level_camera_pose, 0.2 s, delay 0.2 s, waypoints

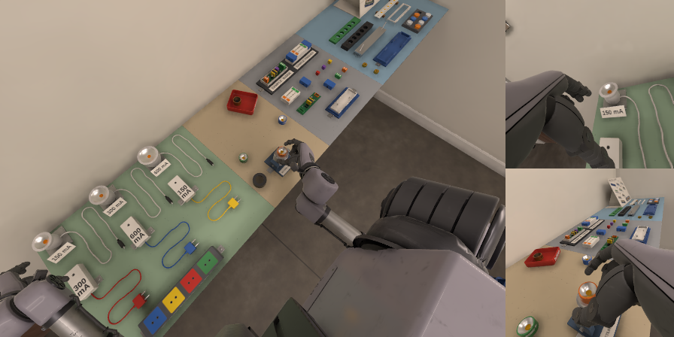R 117 661 320, -59 72 37, 49 -4 87, 36, tips 15 11 124, 24 81 126, 5 44 74, -11 40 66, -27 38 59. L -599 636 -77, -12 98 15, 96 15 -25, 96, tips 15 12 123, 26 -105 124, 5 -106 125, -16 -106 122, -40 -102 103. Base. Camera 793, 0 93 36, 100 0 0
R529665330441572537549496587036t500500500i500500500m500500500r500500500l500500500 L350659231488598515596515475096t500500500i500500500m500500500r500500500l500500500 B500500500

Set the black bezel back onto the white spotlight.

R526665327441578523518485597036m500499500
